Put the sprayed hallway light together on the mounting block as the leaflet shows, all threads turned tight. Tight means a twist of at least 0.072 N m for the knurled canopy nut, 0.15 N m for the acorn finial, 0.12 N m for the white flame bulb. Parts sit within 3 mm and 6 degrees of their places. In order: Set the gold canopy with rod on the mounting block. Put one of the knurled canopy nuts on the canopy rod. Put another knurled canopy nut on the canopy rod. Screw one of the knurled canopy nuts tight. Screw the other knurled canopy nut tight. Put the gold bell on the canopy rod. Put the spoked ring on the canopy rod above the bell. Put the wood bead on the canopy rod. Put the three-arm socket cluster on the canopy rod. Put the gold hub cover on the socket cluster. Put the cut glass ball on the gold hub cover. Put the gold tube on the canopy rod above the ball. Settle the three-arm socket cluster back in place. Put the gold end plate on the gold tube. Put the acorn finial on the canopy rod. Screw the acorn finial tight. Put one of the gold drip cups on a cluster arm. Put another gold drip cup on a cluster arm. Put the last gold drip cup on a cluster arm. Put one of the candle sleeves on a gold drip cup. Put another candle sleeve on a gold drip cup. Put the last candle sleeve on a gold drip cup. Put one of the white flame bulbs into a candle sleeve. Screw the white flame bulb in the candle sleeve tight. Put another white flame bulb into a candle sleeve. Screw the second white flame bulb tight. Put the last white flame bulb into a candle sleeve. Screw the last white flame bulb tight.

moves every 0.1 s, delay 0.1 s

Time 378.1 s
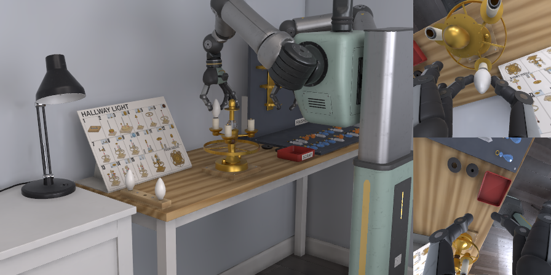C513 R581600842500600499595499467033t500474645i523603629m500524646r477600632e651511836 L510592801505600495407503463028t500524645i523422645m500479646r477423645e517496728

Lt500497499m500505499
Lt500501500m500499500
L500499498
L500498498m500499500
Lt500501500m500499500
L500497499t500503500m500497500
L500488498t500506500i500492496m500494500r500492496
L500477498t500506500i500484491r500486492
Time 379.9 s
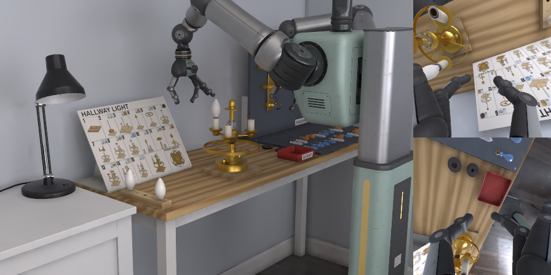C513 R580600842500600499595499467033t500474645i523603629m500524646r477600632e651511836 L479584780503600499409502458042t500531645i523397629m500471646r477398629e502493710

L469529449501497501500e468519457
L468531449501497502500e471523457
L468530449501497502500e475523456
L468530448501497501500e478527457
L468529449502498501500e483526458
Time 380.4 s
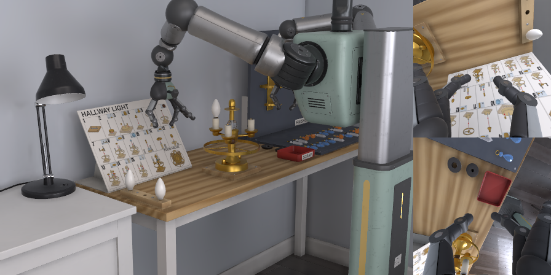C513 R580600842500600499595500467033t500474645i523603629m500524646r477600632e652511836 L462600753500600502412501453042t500531645i523398629m500471646r477398629e484503685

L469530449502498502500e487525459
L469530449501497502500e489529460
L470529450501497502500e492528463
L473526456501497501500e495527470
L477521463501498501500
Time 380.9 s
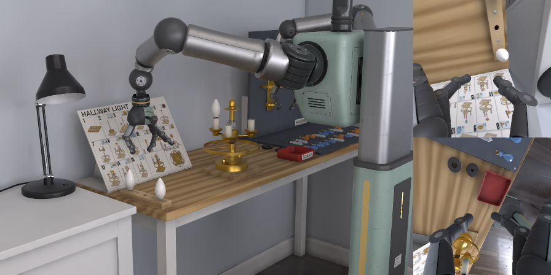C513 R580599841500600499595499467033t500474645i523603629m500524646r477600632e651511836 L445617727498600505414501449042t500531645i523398629m500471646r477398629e477518662

L484515474501499501500
L490509483
L495505490500499501500
L498501495
hold
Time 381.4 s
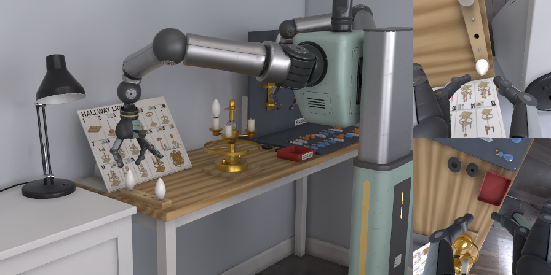C513 R580599842500600499595499467033t500474645i523603629m500524646r477600632e651511836 L438623716497600506415501447042t500531645i523398629m500471646r477398629e477525652

hold
L501499500
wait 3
L501499500
L502499501
hold
hold
L501499500
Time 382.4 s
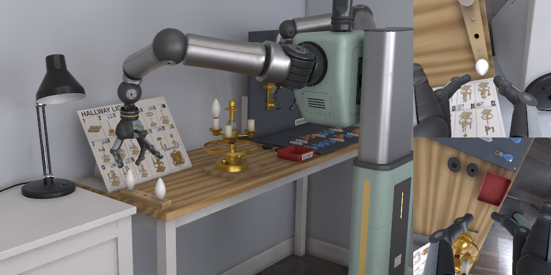C513 R580599841500600499595499467033t500474645i523603629m500524646r477600632e651511836 L438623716497600506415500447042t500531645i523398629m500471646r477398629e477525652

hold
L501500500
L501508500
L501517501
L501521501e496517508
L501520500
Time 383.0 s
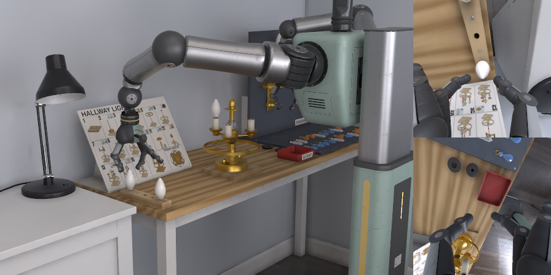C513 R580599842500600499595499467033t500474645i523603629m500524646r477600632e651510836 L438629717497600506415500447042t500531645i523398629m500471646r477398629e476528654

L501518499
L501514499
L501509500
L501505500
hold
